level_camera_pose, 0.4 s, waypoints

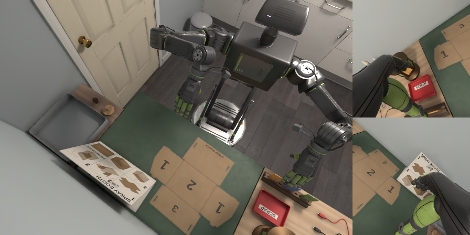R 81 759 396, 0 100 0, -46 0 -89, 96, tips 15 -12 123, 21 106 124, 4 106 125, -13 107 122, -28 104 102. L 488 826 140, 0 100 0, 46 0 89, 96, tips 15 12 123, 21 -106 124, 4 -106 125, -13 -107 122, -28 -104 102. Base. Camera 1177, 2 91 40, 100 -3 0
R520690349500600500454500411096t500500500i500500500m500500500r500500500l500500500 L622706285500600500546500589096t500500500i500500500m500500500r500500500l500500500 B500500500

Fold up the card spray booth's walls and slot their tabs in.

R521690349 L622707285500600500546500589096 B503582419
